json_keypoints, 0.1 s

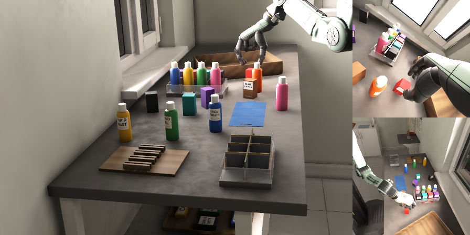R 414 -388 101, 0 0 -100, 96 -29 0, 46, tips 19 24 148, 31 89 150, 8 89 150, -13 48 79. Base. Camera 393 1310 482, 18 -92 -34, -98 -17 -6
{"arm": {"points": [414.2, -387.7, 220.7, 382.3, -378.3, 100.7, 445.6, -397.3, 100.6], "thumb": [19.5, 23.7, 148.3], "index": [30.5, 88.8, 150.0], "middle": [8.4, 88.9, 149.7], "ring": [-13.4, 48.4, 79.3]}, "base": [0.0, 0.0, 0.000]}

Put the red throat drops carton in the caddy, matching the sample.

{"arm": {"points": [414.7, -387.4, 219.7, 382.9, -378.4, 99.7, 446.2, -397.3, 99.7], "thumb": [19.6, 24.3, 148.3], "index": [30.5, 88.1, 150.0], "middle": [8.4, 88.2, 149.7], "ring": [-13.4, 48.9, 79.0]}}
